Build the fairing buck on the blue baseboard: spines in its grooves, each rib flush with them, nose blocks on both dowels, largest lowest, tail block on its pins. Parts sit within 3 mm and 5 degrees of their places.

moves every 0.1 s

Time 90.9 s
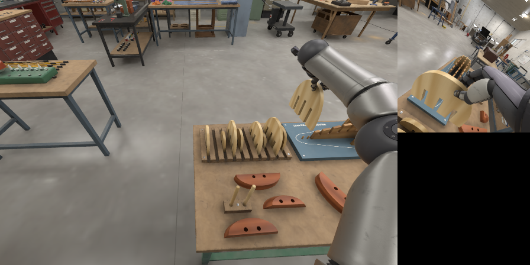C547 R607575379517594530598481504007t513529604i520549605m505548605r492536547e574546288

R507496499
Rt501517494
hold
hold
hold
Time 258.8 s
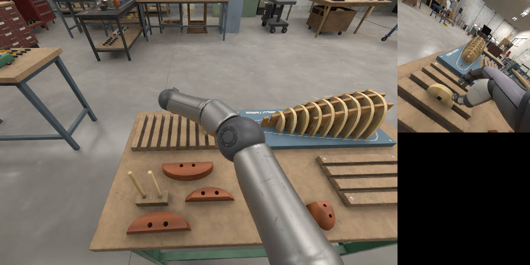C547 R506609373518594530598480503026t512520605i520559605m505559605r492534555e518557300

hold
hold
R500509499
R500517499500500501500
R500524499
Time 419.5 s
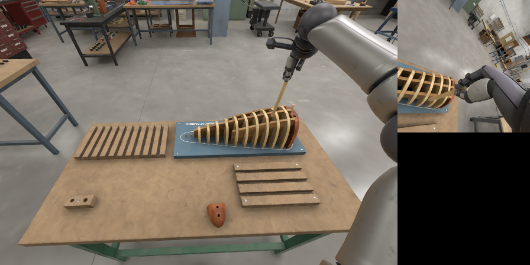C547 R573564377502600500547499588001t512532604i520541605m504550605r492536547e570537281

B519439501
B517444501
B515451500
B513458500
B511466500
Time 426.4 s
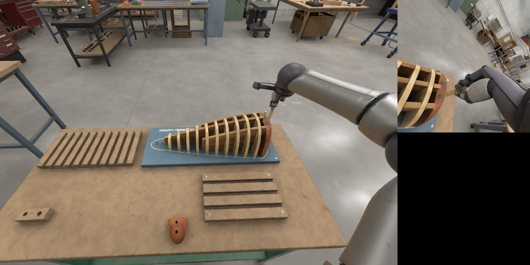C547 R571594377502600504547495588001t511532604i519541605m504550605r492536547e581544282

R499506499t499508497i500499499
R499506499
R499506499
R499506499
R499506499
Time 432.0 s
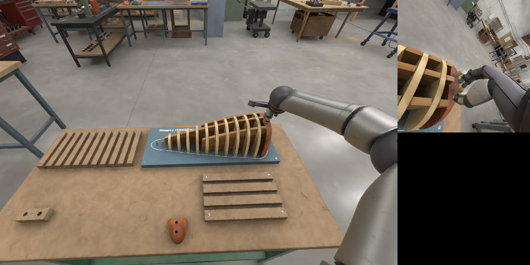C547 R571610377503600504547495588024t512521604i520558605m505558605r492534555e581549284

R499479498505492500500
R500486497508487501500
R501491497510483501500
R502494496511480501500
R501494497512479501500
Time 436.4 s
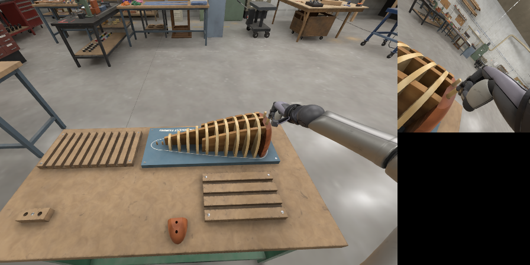C546 R573609377490594533498466594000t518537567i514541605m505537563r492534555e596558270

R499511499
R500514500
R501516500
R501518500
R501520500i500497499
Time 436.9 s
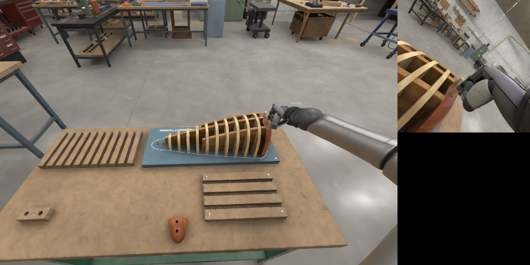C546 R573611377489593534498465594000t518537567i514543605m505537563r492534555e596559271

R501520500i501496499
R501520501i501495498
R500517501
R500515500498500499500i501495498
Ri501493497
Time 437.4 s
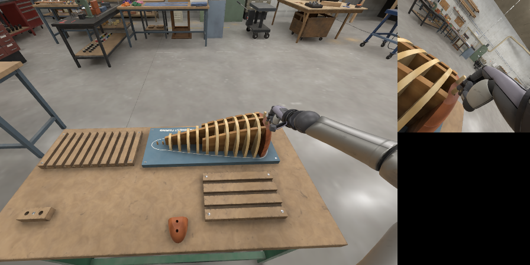C546 R573613378489593535498464593000t518537567i514543605m505537563r492534555e596560272

Ri501491497
Ri501490497
Ri501493498
hold
R501509500i501493498
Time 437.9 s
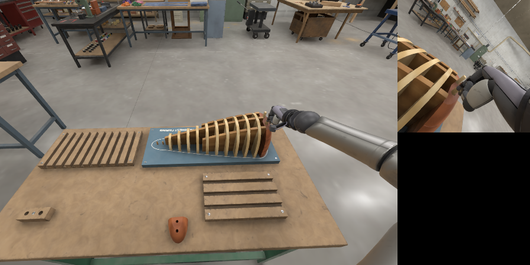C546 R573613378490593535498464593000t518537567i514541605m505537563r492534555e597560272

R501503500i501494498
R501497501i501494498
R500490501i501494498
R499481501
R498473502i500499499
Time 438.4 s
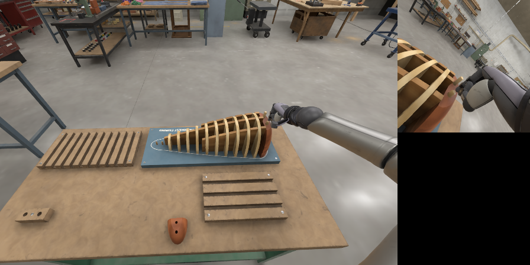C547 R573609377490594533498467594000t518537568i515536603m505537563r492534555e596558270

R497477510i500501500
R497486520
R498495528i500502501
R498498530i500501500
R498499521i500501501
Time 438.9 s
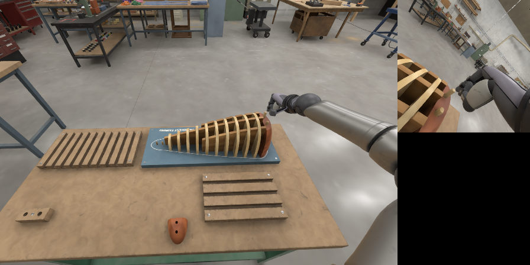C547 R572605386490594532498467594000t518537568i515537603m505537563r492534555e591556277

Ri499503501
Ri499502501
Ri499502501
hold
hold
R499505499
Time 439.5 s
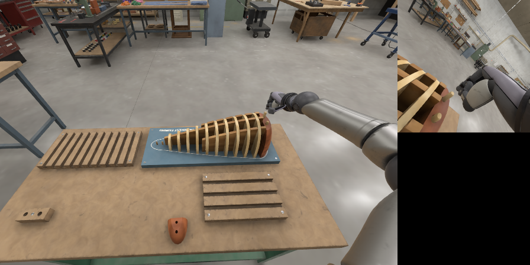C547 R572605388490594533498467594000t518537567i514540605m505537563r492534555e589556279

R499511498
R499514497
R499513498
R499510499
R499511499
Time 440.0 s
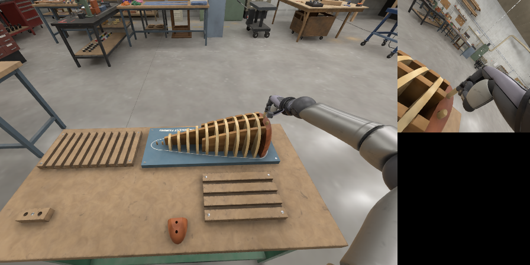C546 R572609388490594534498466594000t518537567i514541605m505537563r492534555e589557280

R500514499
R501517500
R501520501498500500500
R502524501
R501526501i501497499
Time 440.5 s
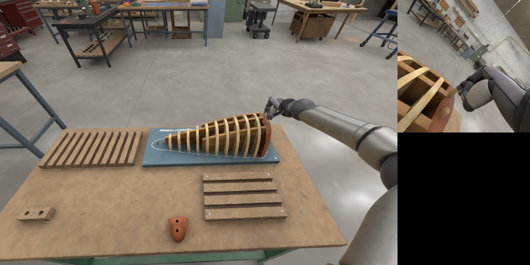C546 R573610389489593536498464593000t518537567i514544606m505537563r492534555e589558282

R502528501
R501527501i501493498
Ri501492497
Ri501492497
Ri501491497
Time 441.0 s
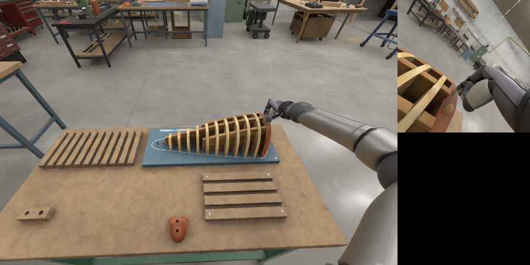C546 R573612389489593536498464593000t518537567i514542605m505537563r492534555e589559282

hold
Ri501495498
R502520500
R502523500
R502524500i501495498
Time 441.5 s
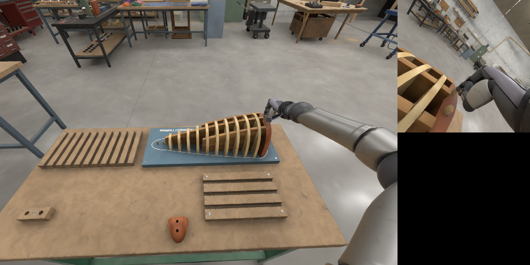C546 R573612389489593536498464593000t518537568i515539604m505537563r492534555e589559282

hold
hold
hold
hold
R501515500e501507501
R501510500
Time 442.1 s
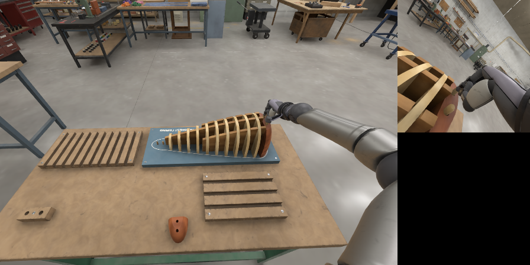C546 R573613389489593536498464593000t518537568i515539604m505537563r492534555e589559282

R501505500
R500499500
R500492500i500496498
R499483499i500497498
R499474499i500500499
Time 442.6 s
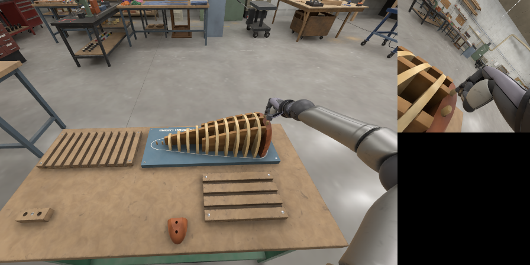C547 R573611388490594533498467594000t518536568i515535603m505537563r492534555e589558280

R498470498i500502501
R498478498
R499488499
Ri499502501
hold
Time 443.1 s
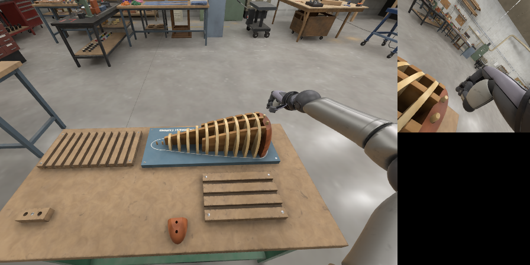C547 R573603388490594533498467594000t518537568i515538604m505537563r492534555e589556279

hold
hold
R498502489500495498500
R498506478501490496500
R498510465501485494500
R498513457501482493500
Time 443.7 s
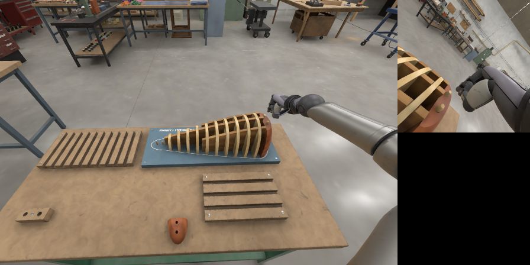C547 R573605382490594532488467593000t518537568i515538604m505537563r492534555e593558274

R498515453501480493500
R497515452501479492500
R497515452501478492500
R497515451501478492500
R497516451501478492500
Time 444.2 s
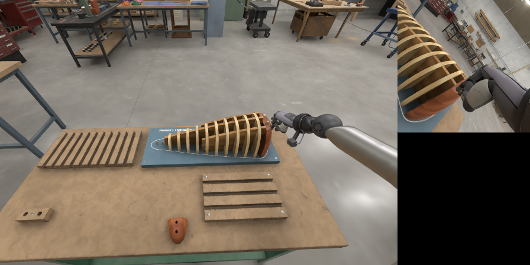C546 R572612362492595531457468584000t518537568i515538604m505537563r492534555e603566258

R497516451501478492500
R497516452501478492500
R498516452501479492500
R498515453501479492500
R498515452501478492500
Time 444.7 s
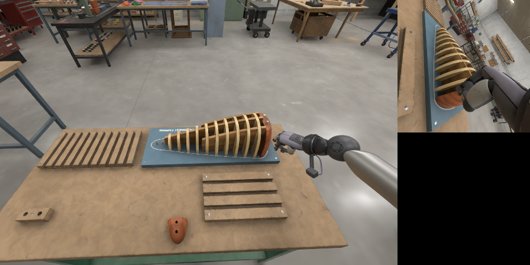C546 R572619341493595531429474565000t518537568i515538604m505537563r492534555e607575242

R497516452501478492500
R497516453501478492500
R497516453501479492500e498512468
R498516453501479492500e496513470
R498516452500479492500e495511469
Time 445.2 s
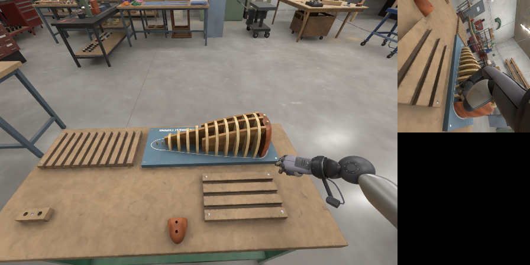C546 R571626321495595531410482539000t518537568i515538604m505537563r492534555e607582228

R498516453500478492500
R498516453500478492500
R498516453501479492500
R498516453501479492500
R498516454501480492500
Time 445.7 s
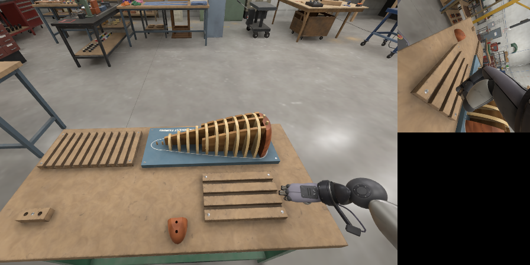C546 R571633300496595531401493508000t518537568i515538604m505537563r492534555e603587215

R498519464500483494500
R498521475500489496500
R498516487500494498500
R499509495
hold
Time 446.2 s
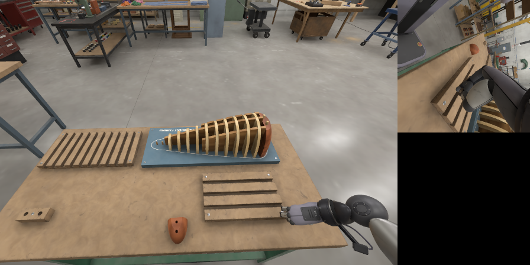C546 R570640290497595532400499491000t518537568i515538604m505537563r492534555e601588208

hold
hold
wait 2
R499499502
R499500502
R499500502
